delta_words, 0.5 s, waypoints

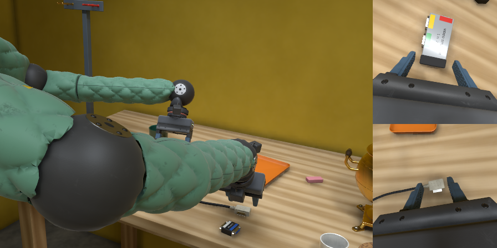R 167 505 904, 21 79 58, 94 0 -35, 54. L -33 499 1160, -13 87 -48, -96 0 27, 84. Camera 553, 1 32 95, 100 -4 0

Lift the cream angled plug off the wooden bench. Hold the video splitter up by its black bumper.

R down 23 away 1 L right 1 down 35
